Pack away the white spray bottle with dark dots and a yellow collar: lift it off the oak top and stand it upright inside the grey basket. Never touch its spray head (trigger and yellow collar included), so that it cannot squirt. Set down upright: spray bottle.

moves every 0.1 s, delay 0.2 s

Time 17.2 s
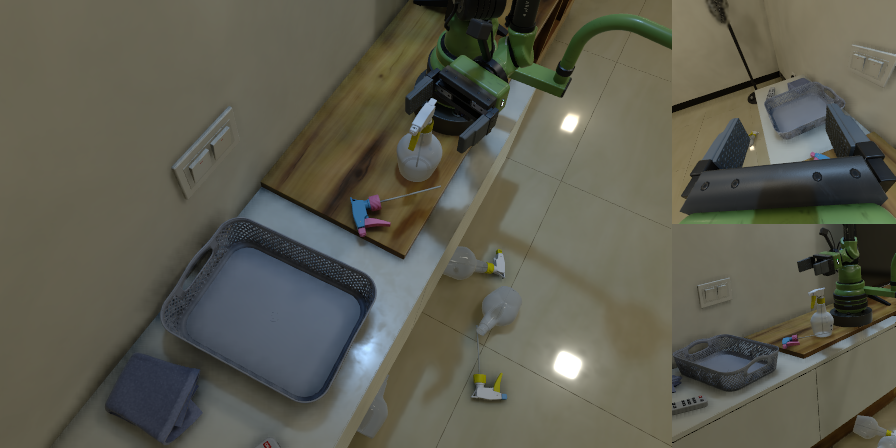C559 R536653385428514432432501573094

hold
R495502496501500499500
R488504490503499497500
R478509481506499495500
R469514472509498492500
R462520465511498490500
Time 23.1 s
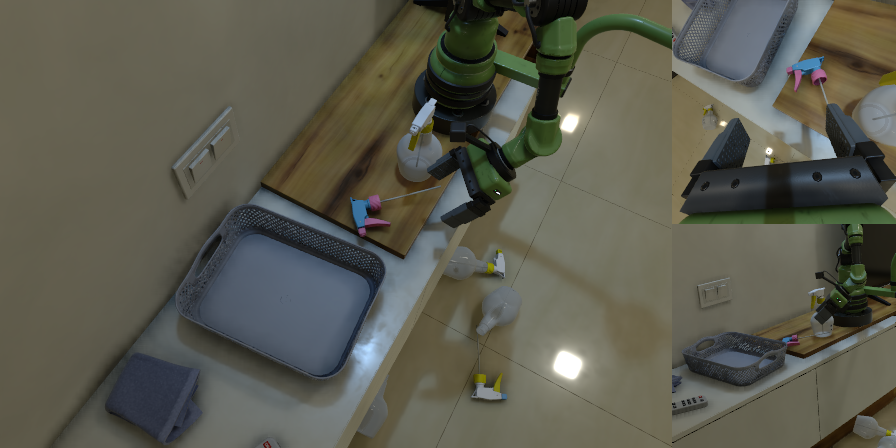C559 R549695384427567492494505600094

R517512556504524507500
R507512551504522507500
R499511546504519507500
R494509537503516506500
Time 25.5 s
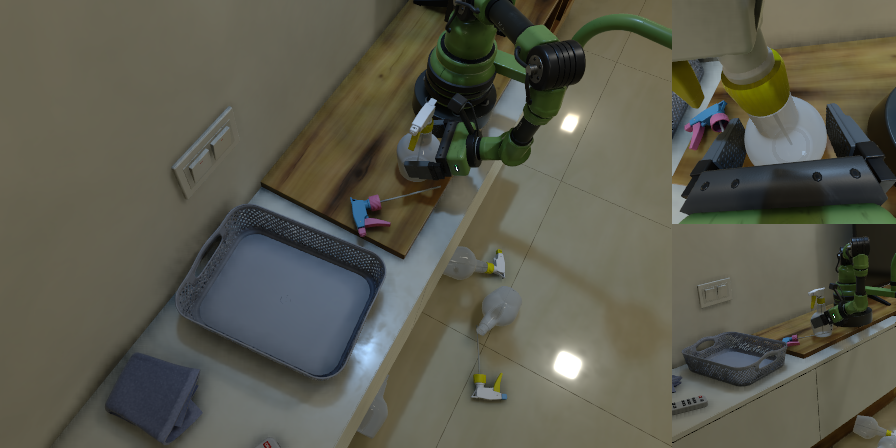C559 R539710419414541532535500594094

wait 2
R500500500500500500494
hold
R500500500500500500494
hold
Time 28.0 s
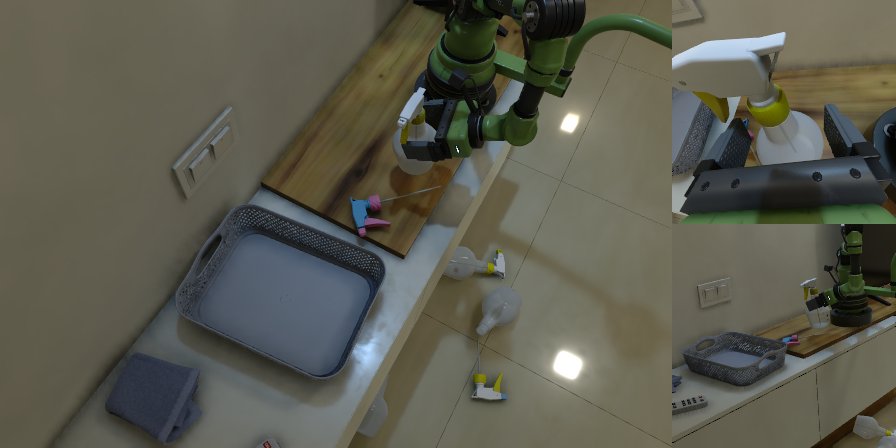C559 R535692416414541532535500594090

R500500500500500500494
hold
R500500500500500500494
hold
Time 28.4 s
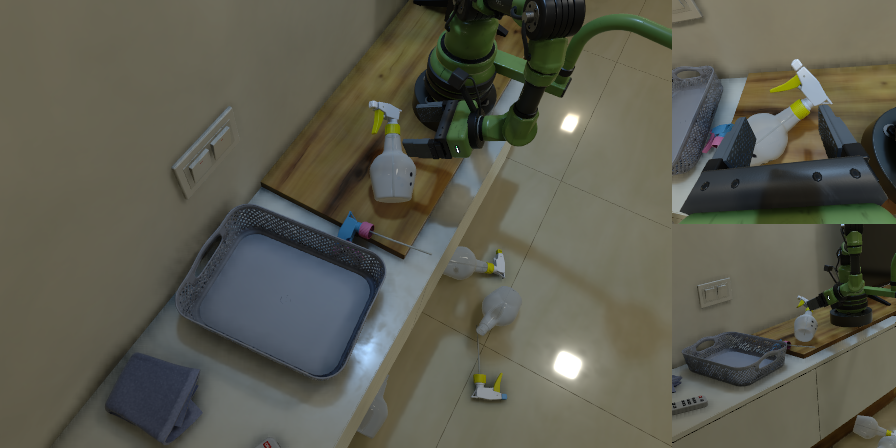C559 R535692416414541532535500594078

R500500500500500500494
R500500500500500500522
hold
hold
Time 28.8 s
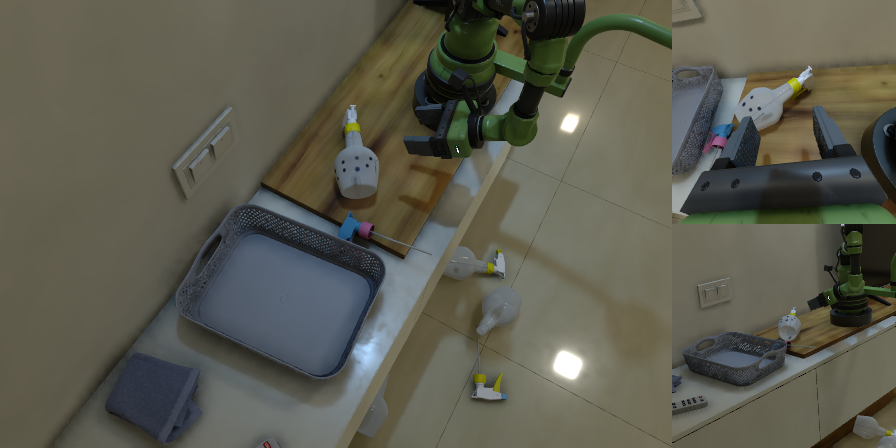C559 R535692416414541532535500594072

hold
hold
hold
hold
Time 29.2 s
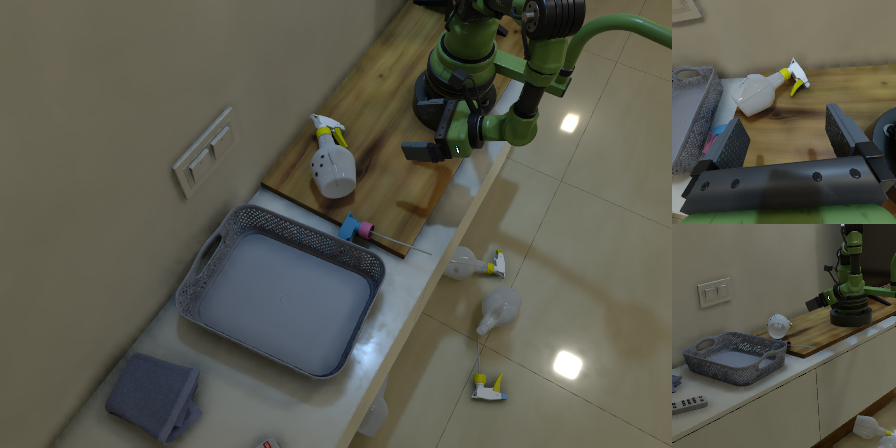C559 R535692416414541532535500594094

hold
hold
hold
hold
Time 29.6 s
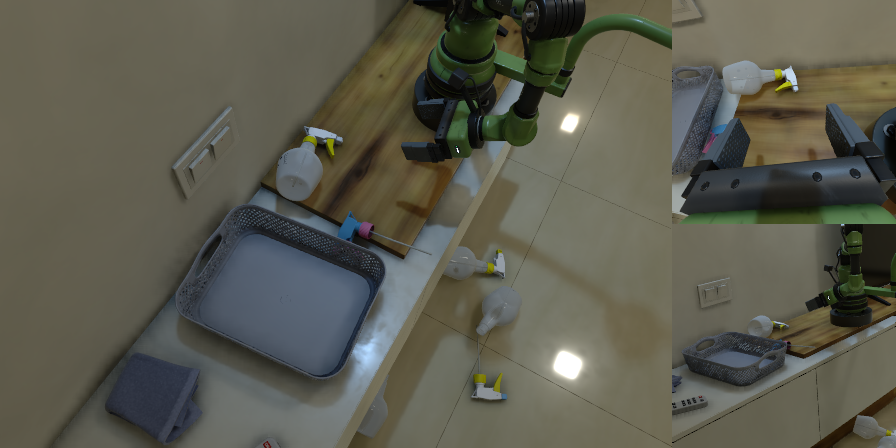C559 R535692416414541532535500594094

hold
hold
hold
hold
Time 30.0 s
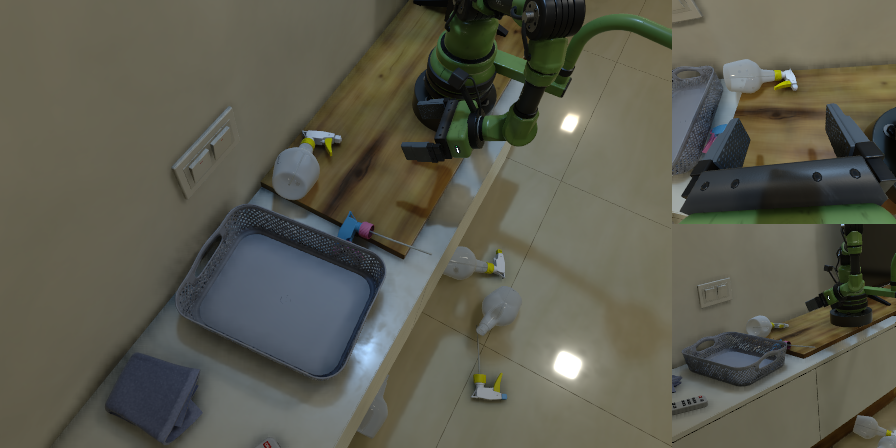C559 R535692416414541532535500594094

hold
hold
hold
hold
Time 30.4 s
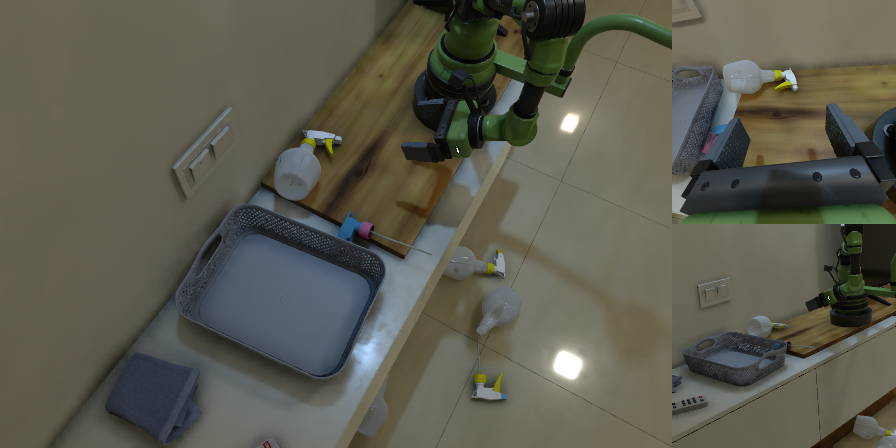C559 R535692416414541532535500594094

hold
hold
hold
R496501499495504497500
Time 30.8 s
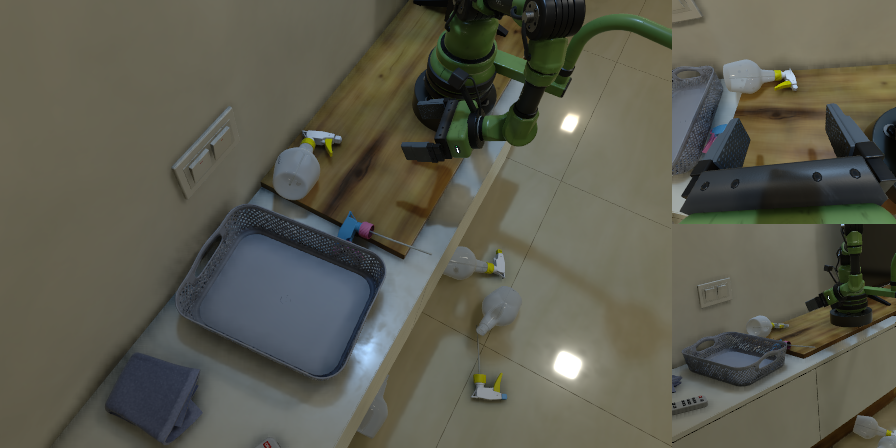C559 R535692416414541532535500594094

R491502497490508493500
R486503496486512490500
R484503496484514489500
R483502496483515488500
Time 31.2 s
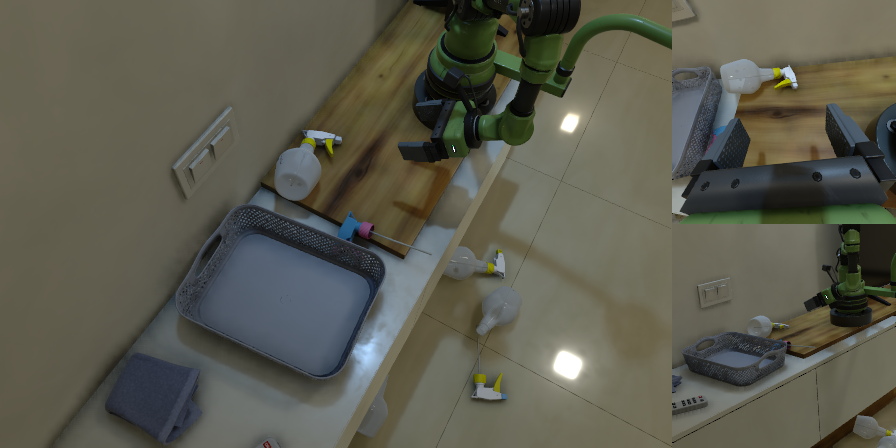C559 R533692415419548534541505591094

R482502497482515488500
R481501497481515488500
R481501498481516489500
R481501499481516489500
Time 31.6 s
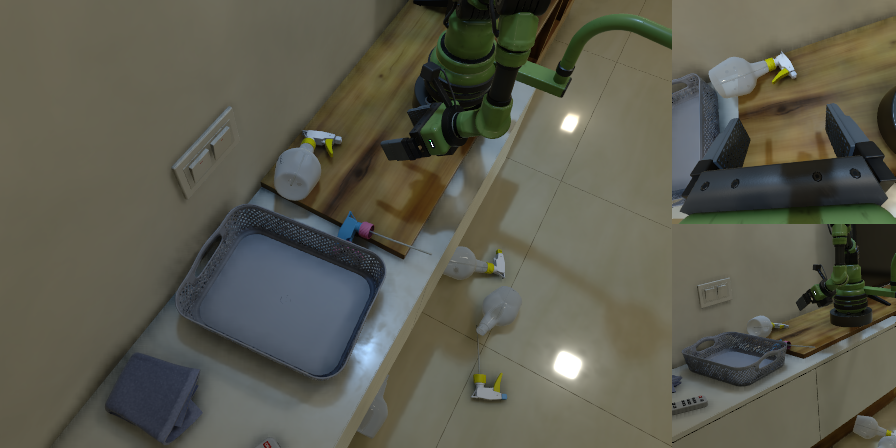C559 R528693414433565536557515581094

R480501499482516490500
R480501500481515490500
R480501500481515491500
R480500500480515491500
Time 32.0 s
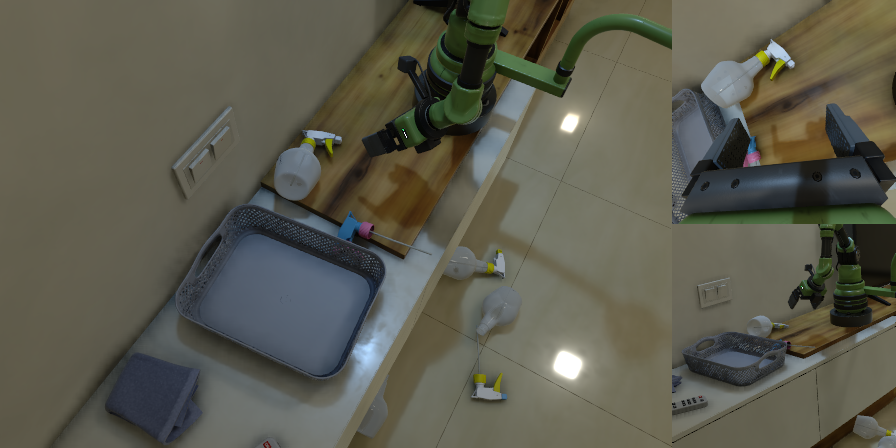C559 R522694414447579532572522566094

R480500500480515491500
R479500500480515492500
R479500500479515493500
R479501500479515494500
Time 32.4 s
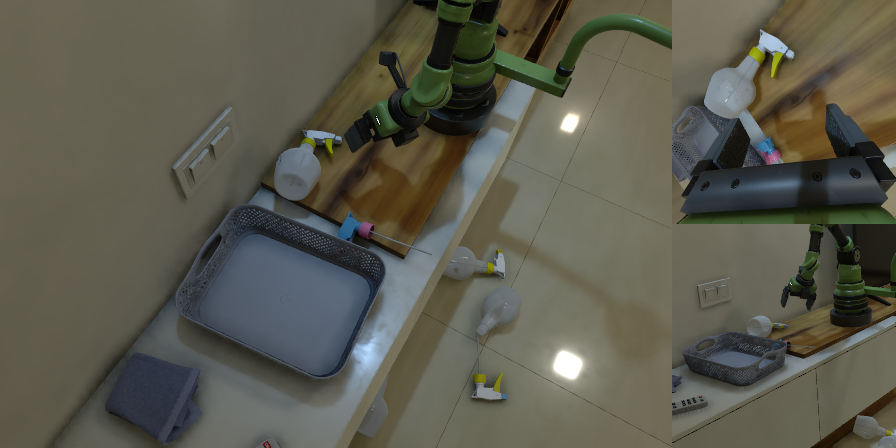C559 R515694414460589521584526547094

R479501500478514494500
R479501500478514495500
R479500500478514495500
R479501499478514496500
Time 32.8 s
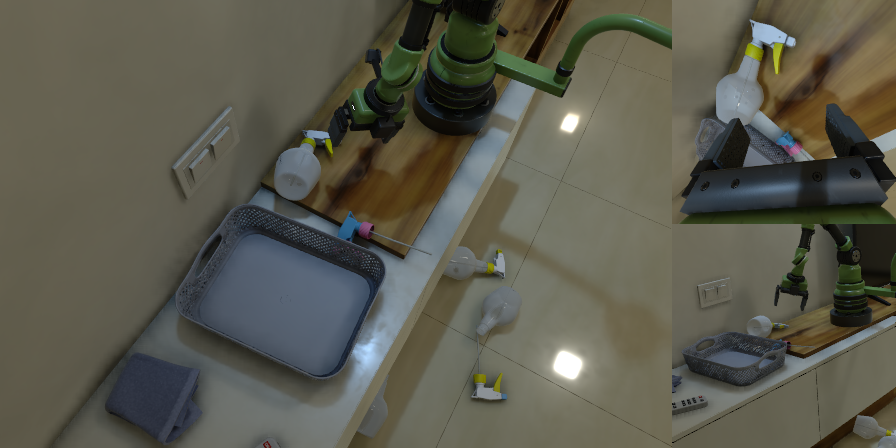C559 R508694414469595504592529526094

R478501499478514497500
R477502499478514498500
R477502499478515499500
R477503499478515500500
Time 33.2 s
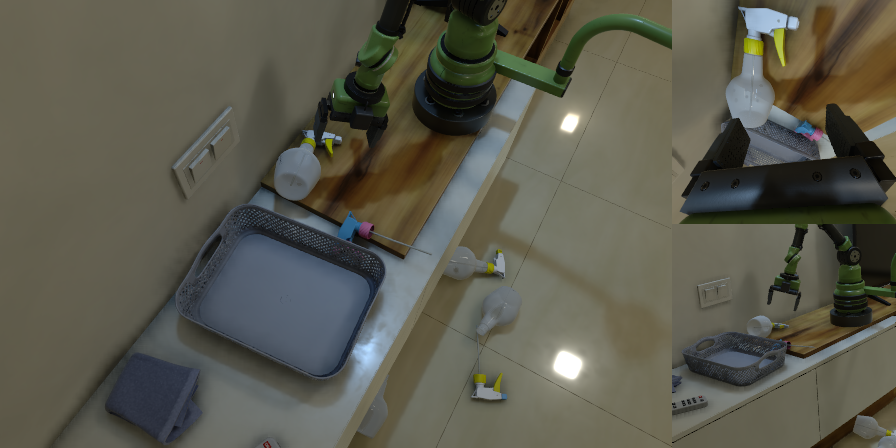C559 R502695413472595486596529505094

R477504499478515500500
R476506500478515501500
R477507501478515502500
R478509502479515502500
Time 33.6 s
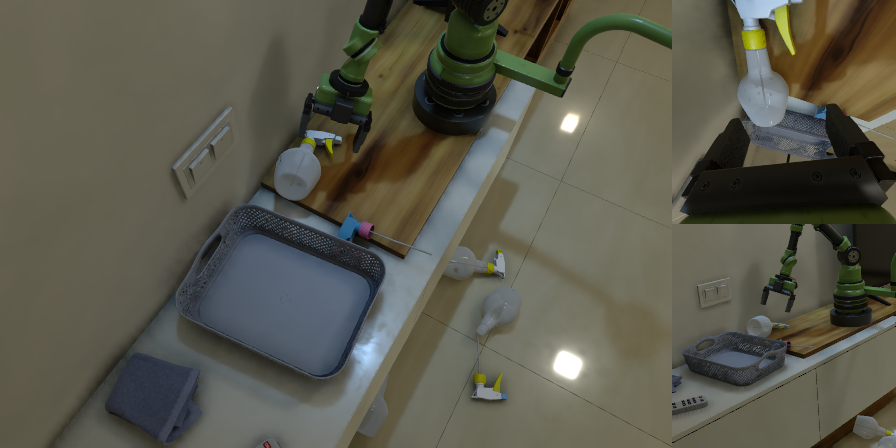C559 R495696413469590468595526482094

R480510502481515502500
R483511503484514502500
R487511503487512502500
R492508503491509502500
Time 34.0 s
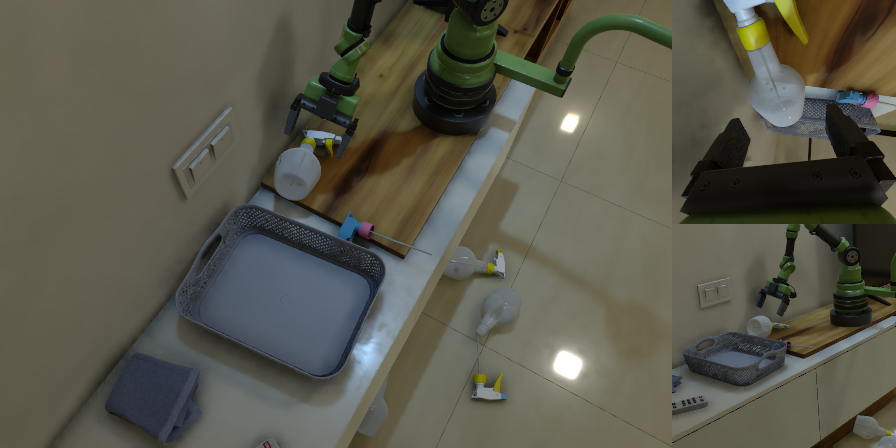C559 R488699413461581455590522462094

R496505502
hold
hold
hold
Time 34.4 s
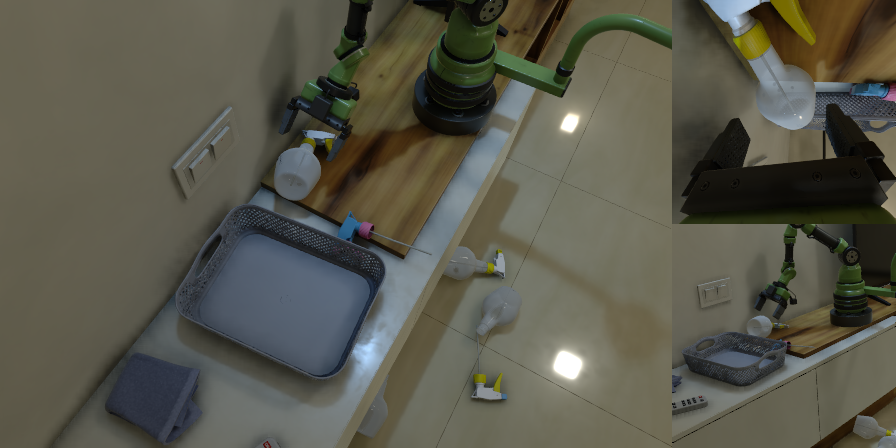C559 R486702414456576452586520453094

hold
R498506498499499498500
R496513496498498496500
R493520494498498494500
R492524493498498493500
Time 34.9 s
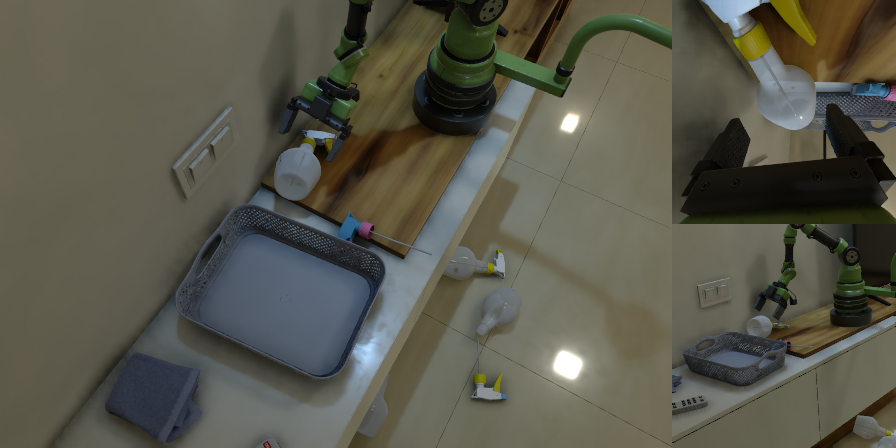C559 R486702414457576452586519453094

R492525492497498493500
R492524493497498494500
R493521493498498495500
R494518494499499496500
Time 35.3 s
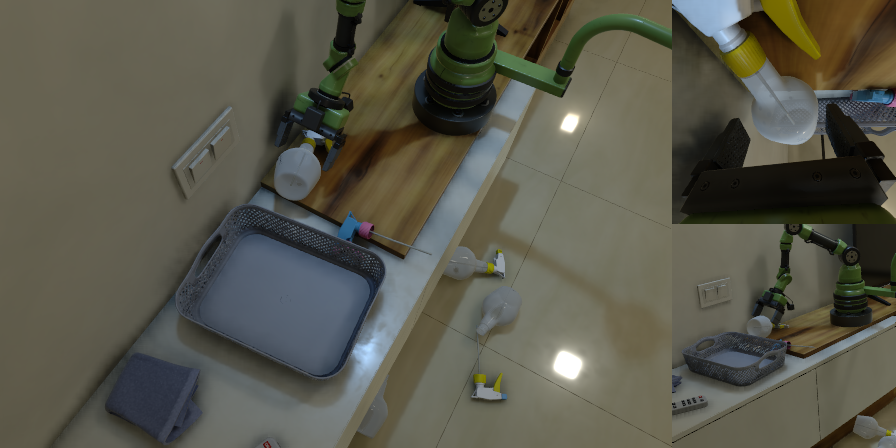C559 R483710412464578449589511455094

R496515494
R497512495
hold
hold
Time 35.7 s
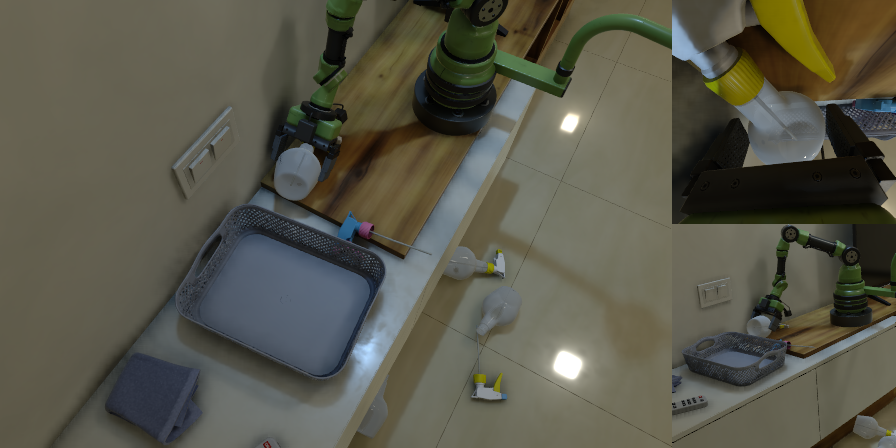C559 R481715410468579447590507456094

hold
hold
R500500500499500500494
hold
